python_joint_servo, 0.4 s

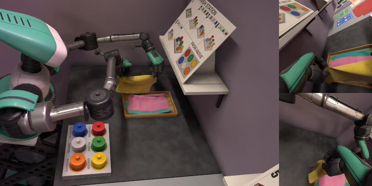R joints 114 1 -90 87 -103 57 -142, 468 236 941, 3 5 -100, 56 82 6, 0, tips 16 43 122, 21 58 125, 4 57 124, -12 54 122, -28 55 109. L joints 95 50 -65 70 107 -70 -42, 659 242 944, 9 -11 -99, -53 84 -14, 0, tips 16 -42 122, 22 -57 126, 5 -57 124, -13 -51 122, -28 -53 109. Torso joints 159. Base. Camera 387 -817 1694, 14 76 -64, 99 -11 10
right.servo_j([1.989, 0.012, -1.565, 1.523, -1.805, 0.992, -2.477])
right.gripper.move(0.000)
right.move_thumb(0.016, 0.043, 0.122)
right.move_index(0.021, 0.058, 0.125)
right.move_middle(0.004, 0.057, 0.124)
right.move_ring(-0.012, 0.054, 0.122)
right.move_little(-0.028, 0.055, 0.109)
left.servo_j([1.652, 0.867, -1.137, 1.221, 1.863, -1.214, -0.736])
left.gripper.move(0.000)
left.move_thumb(0.016, -0.042, 0.122)
left.move_index(0.022, -0.057, 0.126)
left.move_middle(0.005, -0.057, 0.124)
left.move_ring(-0.013, -0.051, 0.122)
left.move_little(-0.028, -0.053, 0.109)
torso.move(0.159)
base.move(0.000, 0.000, 0.000)

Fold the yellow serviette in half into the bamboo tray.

right.move_thumb(0.017, 0.055, 0.116)
right.move_index(0.020, 0.047, 0.121)
right.move_middle(0.004, 0.053, 0.123)
right.move_ring(-0.012, 0.053, 0.121)
right.move_little(-0.028, 0.056, 0.109)
left.move_thumb(0.017, -0.055, 0.116)
left.move_index(0.020, -0.044, 0.121)
left.move_middle(0.005, -0.053, 0.122)
